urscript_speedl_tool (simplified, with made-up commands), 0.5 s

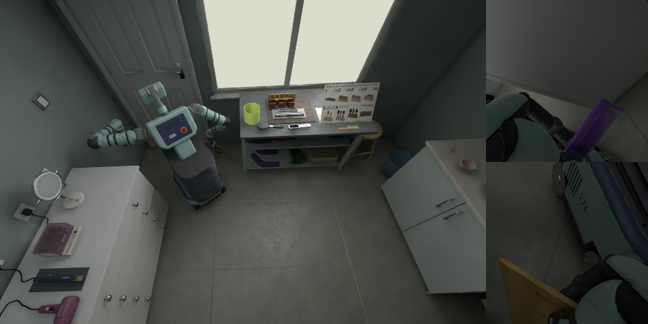R -357 1724 1407, 32 85 41, -29 50 -82, 0, tips 13 33 105, 18 45 106, 3 46 105. L -1057 1362 1155, 16 97 20, -25 -15 96, 0, tips 13 -31 104, 18 -41 105, 4 -42 105. Base. Camera 1996, -3 82 57, 100 4 0

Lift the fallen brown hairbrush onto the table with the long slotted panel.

right: speedl(in_tool([-0.091, 0.001, -0.037, -0.06, 0.19, 0.31]), a=5)
right: rq_move(255)
right: set_thumb([0.000, 0.000, 0.000])
right: set_index([0.000, 0.000, 0.000])
right: set_middle([0.000, 0.000, 0.000])
left: speedl(in_tool([0.000, 0.000, 0.000, 0.00, 0.00, 0.00]), a=5)
left: rq_move(255)
left: set_thumb([0.000, 0.000, 0.000])
left: set_index([0.000, 0.000, 0.000])
left: set_middle([0.000, 0.000, 0.000])
set_base([0.000, 0.000, 0.000])
